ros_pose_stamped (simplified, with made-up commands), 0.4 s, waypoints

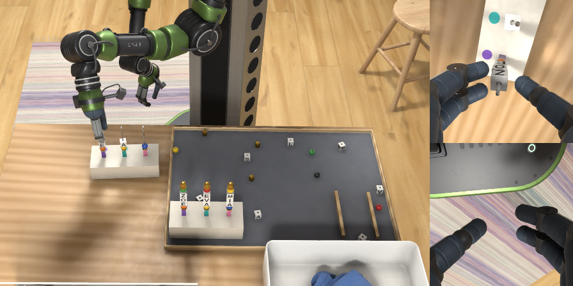R 73 -199 505, 0 0 -100, 100 0 0, 27, tips 0 -23 145, 12 22 147, -12 22 147. L 592 142 961, -7 2 -100, 64 77 -3, 25, tips 0 22 145, 12 -20 147, -12 -20 146. Base. Camera 1283 1043 2102, -54 -42 -73, -63 78 2
right_pose: {position: {x: 0.0733, y: -0.1991, z: 0.5052}, orientation: {x: 0.706, y: 0.708, z: -0.001, w: 0.002}}
right_gripper: {position: 0.0274}
right_thumb: {thumb_x: 0.0000, thumb_y: -0.0229, thumb_z: 0.1455}
right_index: {index_x: 0.0115, index_y: 0.0216, index_z: 0.1467}
right_middle: {middle_x: -0.0115, middle_y: 0.0216, middle_z: 0.1467}
left_pose: {position: {x: 0.5919, y: 0.1423, z: 0.9609}, orientation: {x: -0.339, y: -0.940, z: 0.002, w: 0.037}}
left_gripper: {position: 0.0247}
left_thumb: {thumb_x: 0.0000, thumb_y: 0.0217, thumb_z: 0.1454}
left_index: {index_x: 0.0115, index_y: -0.0202, index_z: 0.1468}
left_middle: {middle_x: -0.0115, middle_y: -0.0201, middle_z: 0.1461}
base: {forward: 0.0000, left: 0.0000, turn_left: 0.000}

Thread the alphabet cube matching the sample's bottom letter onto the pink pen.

right_pose: {position: {x: 0.0734, y: -0.1993, z: 0.5052}, orientation: {x: 0.706, y: 0.708, z: -0.001, w: 0.003}}
right_gripper: {position: 0.0272}
right_thumb: {thumb_x: 0.0000, thumb_y: -0.0231, thumb_z: 0.1456}
right_index: {index_x: 0.0115, index_y: 0.0212, index_z: 0.1471}
right_middle: {middle_x: -0.0115, middle_y: 0.0212, middle_z: 0.1471}
left_pose: {position: {x: 0.5884, y: 0.1552, z: 0.9991}, orientation: {x: -0.339, y: -0.940, z: 0.001, w: 0.036}}
left_gripper: {position: 0.0246}
left_thumb: {thumb_x: 0.0000, thumb_y: 0.0209, thumb_z: 0.1454}
left_index: {index_x: 0.0115, index_y: -0.0203, index_z: 0.1467}
left_middle: {middle_x: -0.0115, middle_y: -0.0202, middle_z: 0.1460}
base: {forward: -0.0001, left: -0.0002, turn_left: 0.000}
